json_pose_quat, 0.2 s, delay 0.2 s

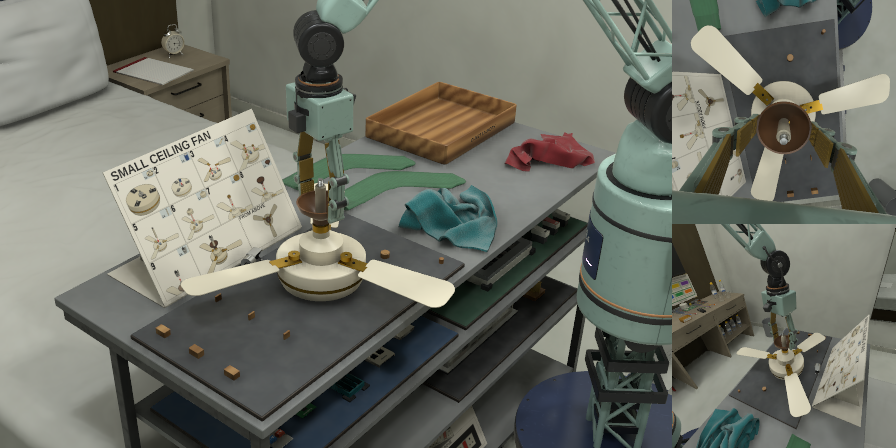R 734 156 1010, -1 0 -100, -60 80 0, 96. Base. Camera 627 1719 1885, 4 -86 -51, -100 -5 0
{"arm": {"position": [0.734, 0.156, 1.010], "rotation": [0.003, 0.315, -0.949, -0.001], "gripper": 0.096}, "base": [0.000, 0.000, 0.000]}

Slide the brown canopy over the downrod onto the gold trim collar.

{"arm": {"position": [0.734, 0.157, 1.005], "rotation": [0.000, 0.315, -0.949, -0.001], "gripper": 0.083}}
